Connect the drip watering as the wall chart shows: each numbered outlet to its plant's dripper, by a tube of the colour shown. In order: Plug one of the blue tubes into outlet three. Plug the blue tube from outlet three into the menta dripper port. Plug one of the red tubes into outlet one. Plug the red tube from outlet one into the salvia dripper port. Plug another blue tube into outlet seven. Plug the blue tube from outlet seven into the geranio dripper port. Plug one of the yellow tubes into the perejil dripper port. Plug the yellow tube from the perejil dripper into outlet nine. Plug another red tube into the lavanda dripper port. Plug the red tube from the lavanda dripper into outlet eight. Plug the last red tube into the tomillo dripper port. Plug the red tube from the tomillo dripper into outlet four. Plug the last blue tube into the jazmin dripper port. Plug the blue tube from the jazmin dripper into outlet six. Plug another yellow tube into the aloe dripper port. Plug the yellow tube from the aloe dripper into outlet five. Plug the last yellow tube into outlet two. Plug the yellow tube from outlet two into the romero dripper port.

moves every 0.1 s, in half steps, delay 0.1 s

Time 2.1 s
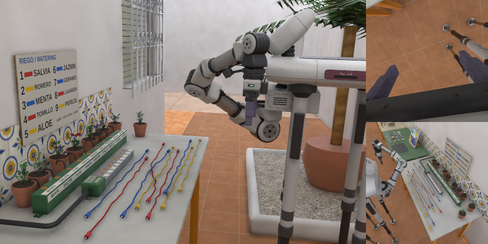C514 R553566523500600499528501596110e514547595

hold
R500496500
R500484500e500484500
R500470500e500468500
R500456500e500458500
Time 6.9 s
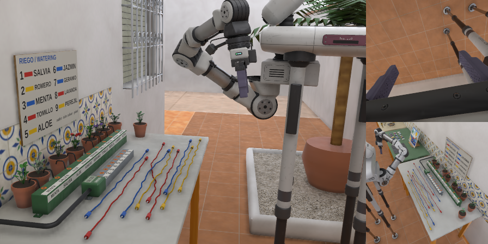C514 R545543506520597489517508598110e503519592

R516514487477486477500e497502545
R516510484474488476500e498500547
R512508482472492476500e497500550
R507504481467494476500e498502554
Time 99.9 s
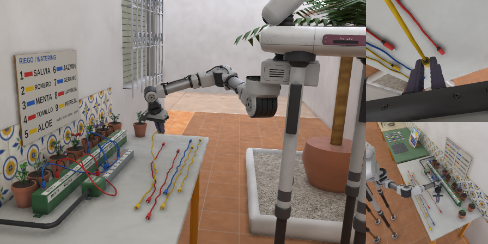C514 R471624705520593530417500555012e547550685

R443466473478526517500
R442468474479526519500
R441472472481524518500
R440474471482524519500e473506489
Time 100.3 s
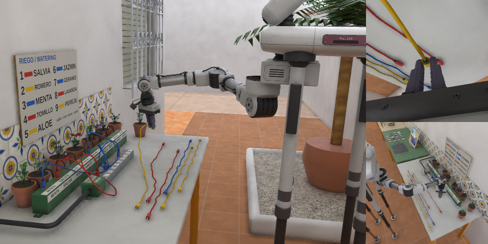C514 R458617699511599511429500570012e541552683

R438478472483526521500e476504489
R439480473484526523500
R438482472484524523500
R438484472486524522500
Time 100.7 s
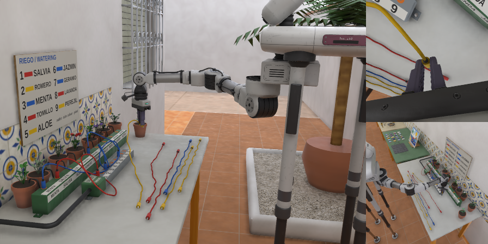C514 R445612693496600498444500583012e537554681

R438488472487524523500
R438492472488526525500
R440494475488526525500e494510499
R443498476489524527500e499510503
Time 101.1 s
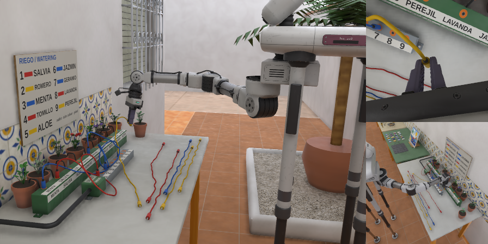C514 R430610686475596490463500593012e534557680

R444502477492524527500e501514504
R445506479493526526500e505518504
R446508481493526526500e502518503
R450512483494524528500
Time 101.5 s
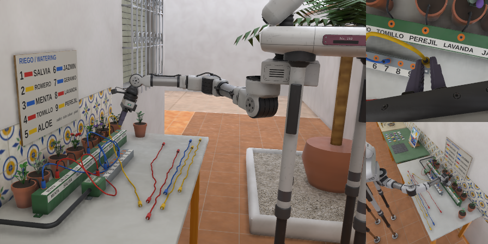C514 R419611682458590491479500598012e534560680

R455516487497524528500
R459520489497526528500
R461522492499526527500
R465526494501524526500
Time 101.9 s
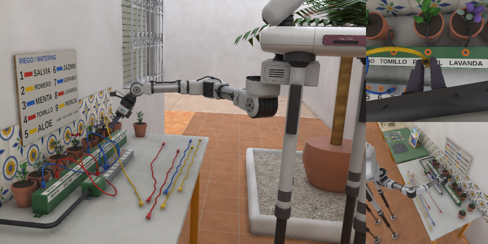C514 R410615680439579499498499600012e536565682

R469530494501520523500
R473532496499514517500e493514497
R478532500499508510500
R487520502
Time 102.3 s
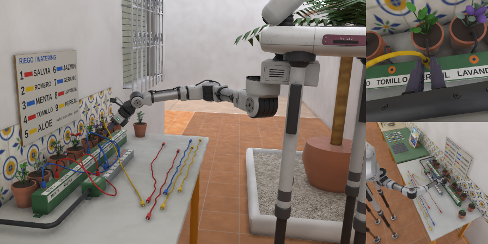C514 R404622679430571506509500600012e534568681

R496508501
hold
hold
hold
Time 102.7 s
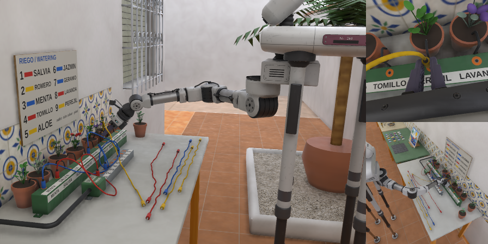C514 R403623679430571507510500600012e534569681

R501508502
R502516503
R502520503
R501518502
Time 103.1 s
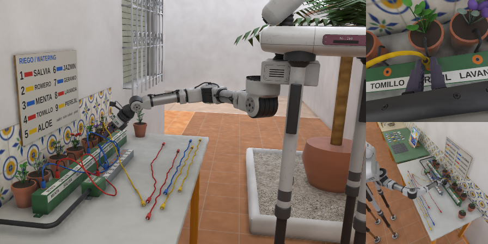C514 R404626679430571507510500600012e534571681

R500518500
R500520500
R501524502
R501528502
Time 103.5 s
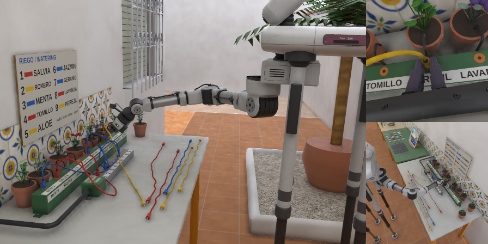C514 R403628679428569507509500600012e534573681

R501526502
hold
R501506502e499490498
R501498502
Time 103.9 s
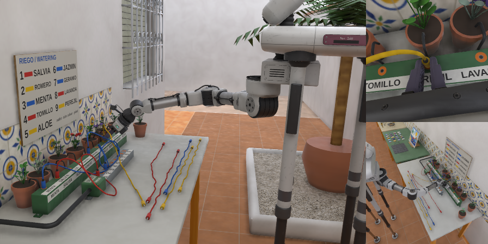C514 R403629679429570507509500600012e534573681

R501496502
hold
hold
R503496501500500500510
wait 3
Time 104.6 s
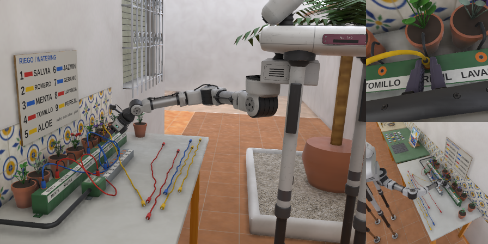C514 R403629679429571506509500600012e534572680

hold
R500498500
hold
hold
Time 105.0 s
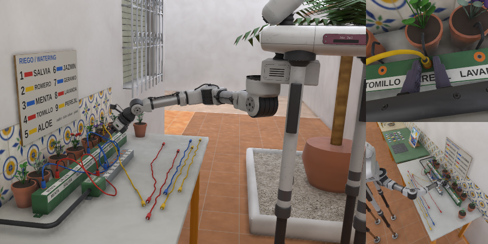C514 R404628680430571507509500600022e534572681

hold
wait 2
R521480498
R540460495
R543448493499504496500
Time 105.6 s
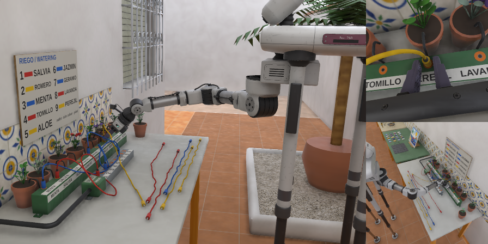C514 R408624679429571507510500600022e538569683

R538450489499510488504e517450508
R533452481497516481500e498440497
R529452471495520474500e480434484
R527454458493524471500e470440477
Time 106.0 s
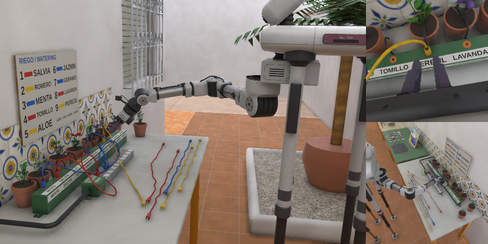C514 R415615676438577511518500598022e539557683

R530458448492524469500e465446473
R535464433492524469500
R537468422490524471500
R539474411488524472500
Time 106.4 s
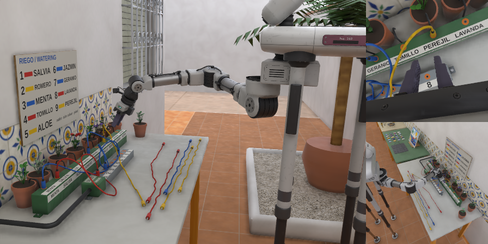C514 R422606663458590516535500594026e532547677

R542480405487524473500e463468467
R543488399487524473500e463474467
R543490395485524474500e463482467
R542496390483524475500e464492468
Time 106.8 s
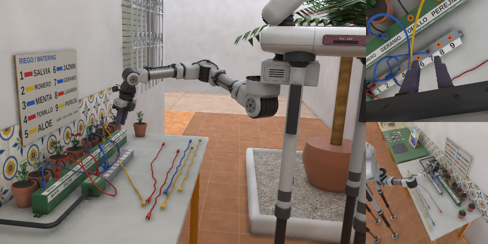C514 R431602643479597512552500586026e525542670

R542500390484522477500e466498470
R544504389483522478500e464504471
R544508389483522478500e469510475
R543514392481522479500e470514477
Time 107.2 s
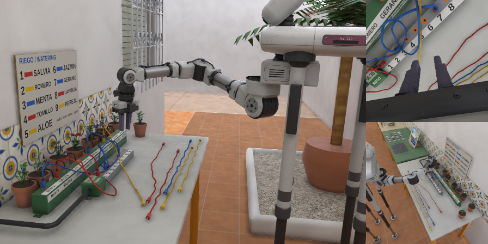C514 R440603619497600502566501575026e518542664

R540518391479520480500e471518478
R540522391478522481500e474526483
R540526391478522481500e476532485
R538530395479522483500e476536485
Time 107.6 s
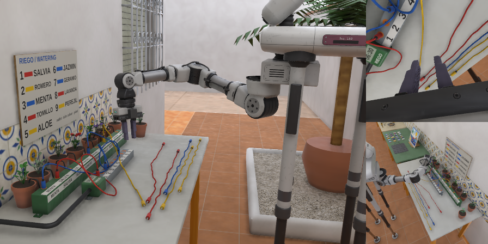C514 R451608593513598484578500562026e512547660

R538534398477522484500e478544488
R535540405474524483500e484548494
R533544408473524484500e490552499
R529550418472524487500
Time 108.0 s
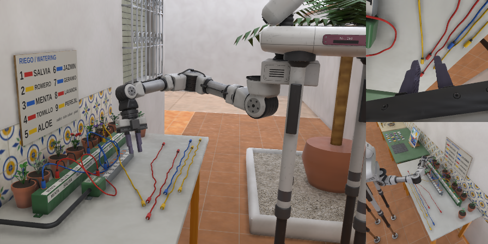C514 R457615574519592467587500549026e508557658

R526556427473524489500
R520560441472524490500
R517562453470524491500
R513566465470524491500e522578519
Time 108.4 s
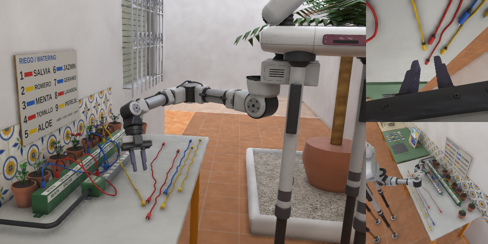C514 R463629558519580442595500531026e510573661

R508564473473522492500
R504542488483514497500
R502514496494506499500
hold
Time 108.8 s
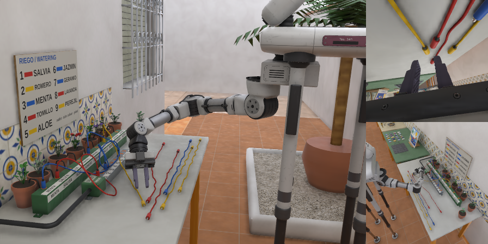C514 R464637554514571431598500520026e513583663

R500500500
hold
hold
R504516478500496500496
R507534457500492500500
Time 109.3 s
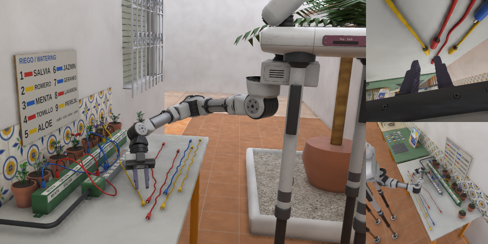C514 R464639553515571431598500521026e512584662

R508538454500492500500
R504532466500494500500
R501524480
R495518489
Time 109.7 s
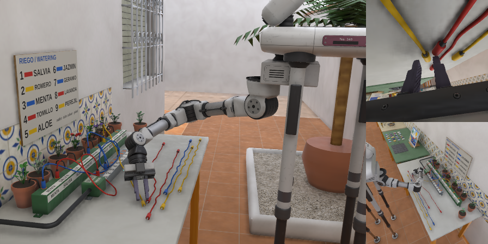C514 R466645545519570432597499526023e508589655

R491518497
R487520499
R489518502
hold
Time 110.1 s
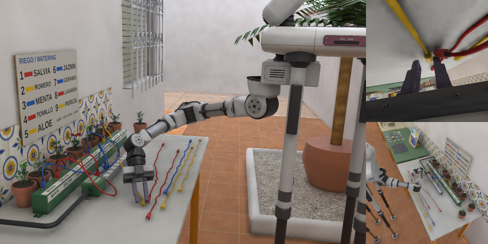C514 R465646543520569431597498526023e508590654

hold
hold
hold
hold
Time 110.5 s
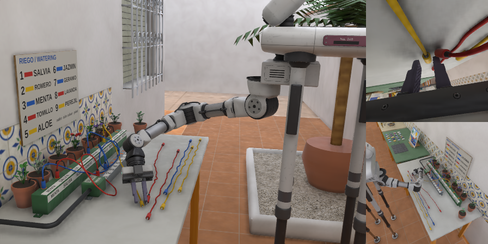C514 R464646543520569431597499526023e508590654

R497510502
R496504501
R491504501
R488504501
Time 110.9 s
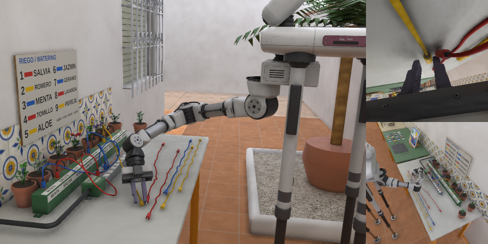C514 R463646543519570431597499526022e507590653

R491508501e498494497
R497512502
R499510503501500502500
hold
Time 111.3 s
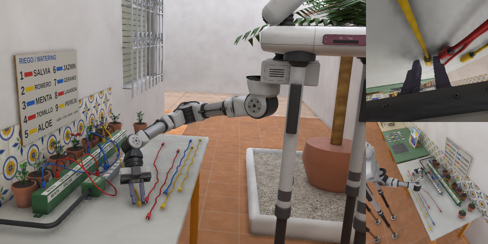C514 R462648543519571432597500526022e507590653

hold
hold
R500502500500500500478
hold
hold
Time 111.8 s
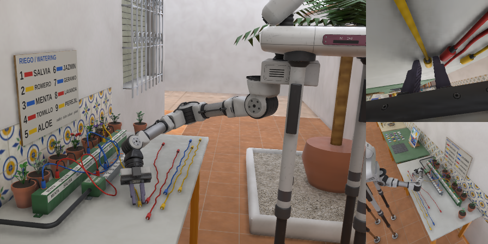C514 R462648543518571432597500526017e507590653

R500502500
hold
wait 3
R499472506506496501500
R496442515512492504500
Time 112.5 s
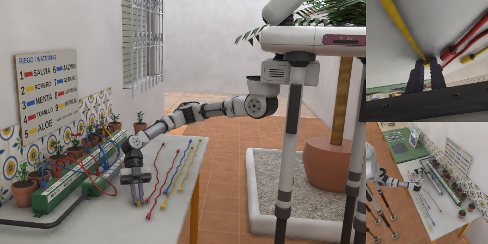C514 R462646544519572433596500527013e507588653

R492422527519488507500e484422501
R489414538526484509500e483408497
R488414551528480510500e487402494
R487420564529480512500
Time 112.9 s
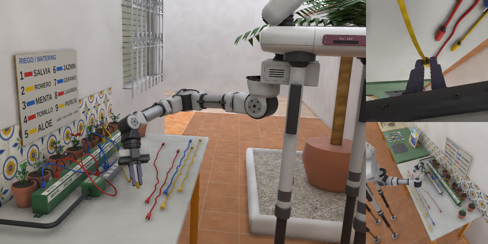C514 R460628552520583449593501537013e504569653

R485430578529480512500
R484436588529480512500
R482446596529480514500e522430514
R481452602527480516500e528436520
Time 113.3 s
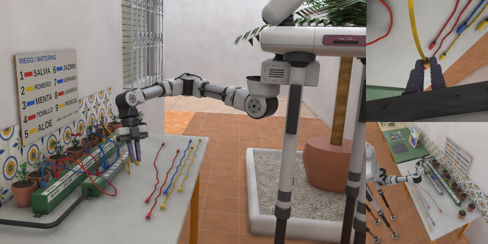C514 R457614570517594471586501551013e507553655

R480460607526482517500e533446524
R480468610526482517500e534458525
R481476612524482518500e539464529
R481482612523482516500e543466532
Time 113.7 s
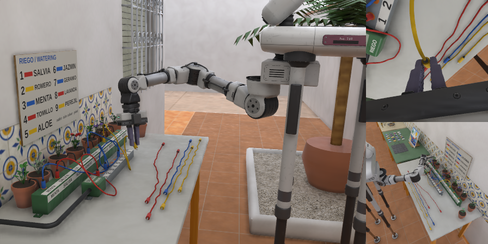C514 R453607594507599490578501562013e514543661

R480486614522482519500e543472532
R479492613522482519500e547478534
R479498613521482520500e548490535
R479504613521482520500e546518544
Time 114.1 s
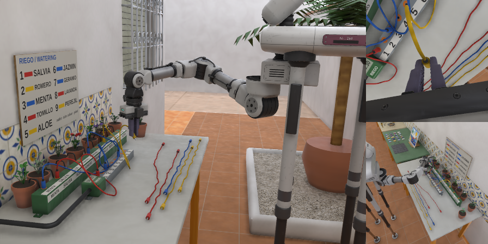C514 R447605622490599508568500574013e524539669

R478510611520482523500
R476516608518482524500
R475522603519482526500
R475528599519480526500e551516533
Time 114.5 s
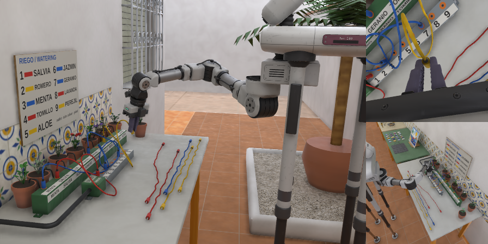C514 R443608642474595518558500581013e535544678

R475534592518480527500e550522532
R475538584516480528500e549526530
R474546573514480529500
R472550559513480530500
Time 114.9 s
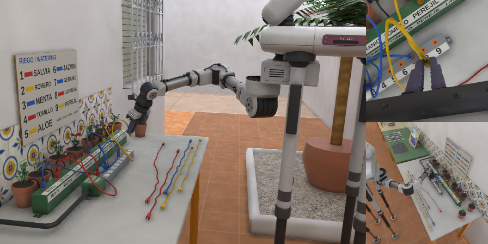C514 R437616661452584524545500589013e545550684

R472556545512482528500
R473556532511484527500
R476554521508488519500e507552507
R479546512503494512500e499540503
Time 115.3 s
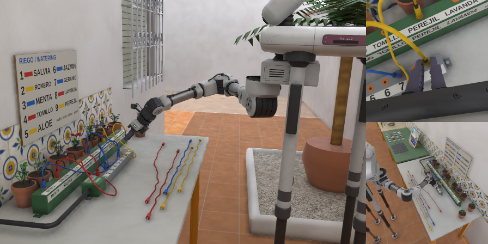C514 R431629669434572524534500594013e550562688

R488528503
hold
hold
hold
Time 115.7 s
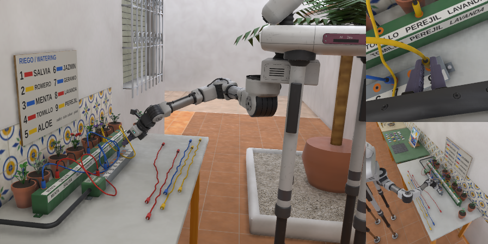C514 R430631670433571524534500594013e550565688

hold
R500508500
R500516500
R500520500500498500500
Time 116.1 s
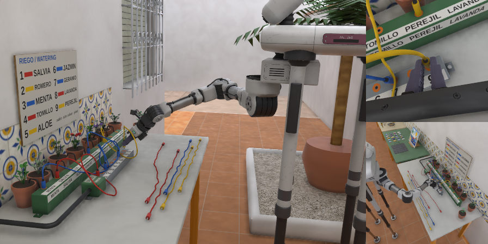C514 R430633670433571524534500594013e550566688

R500518500
R500518500
R500520500
R500524500
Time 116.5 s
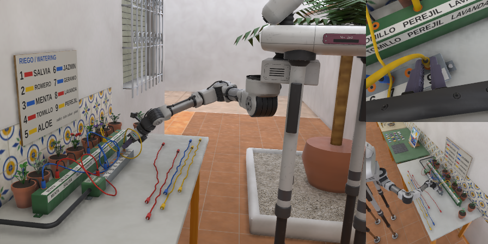C514 R430636670432570524533500594013e550569688

R500526500
R500526500
R500518500
R500506500e494488499
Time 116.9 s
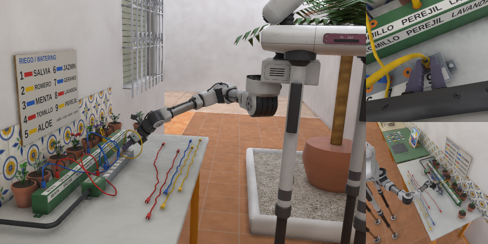C514 R430637670432569524533500594013e550571688

R500498500
R500496500
hold
hold
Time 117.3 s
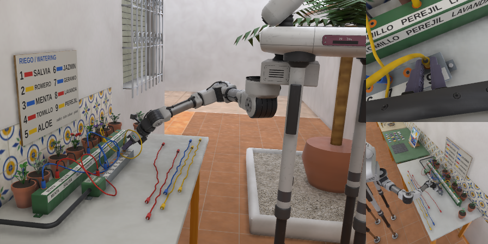C514 R430637670433571523533500594013e549569687

R500496500500500500510
hold
hold
hold
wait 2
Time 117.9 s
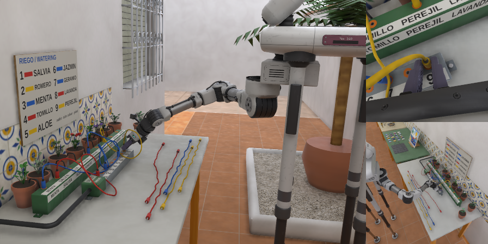C514 R430636670433571523533500594023e549568687

hold
hold
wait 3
R520480494
R537458487
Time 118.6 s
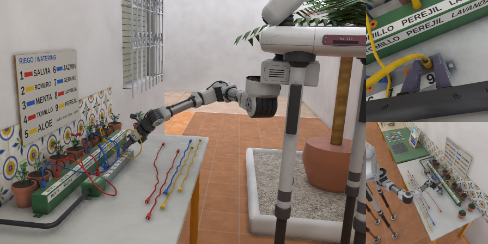C514 R432634669433571523533500594023e551567688

R542448487499496496500
R535448491498490489503e526432502
R526448499496482483500
R521446506494474477500
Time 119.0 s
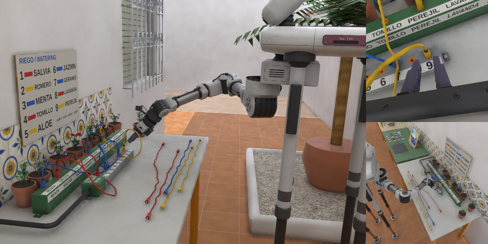C514 R439624667437575517526499597025e557554689

R519448511495472474500
R518450512495470474500
R520456516498470475500
R522462519498470475500
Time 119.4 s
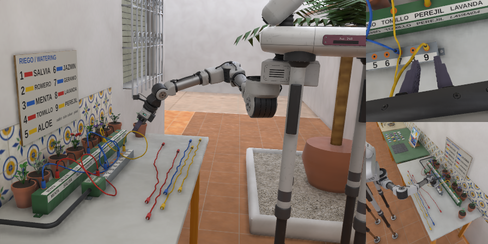C514 R443613670450586503504499600026e559544687

R524468522499472474500
R525470527501470473500
R524474529502470474500
R526480531503470476500
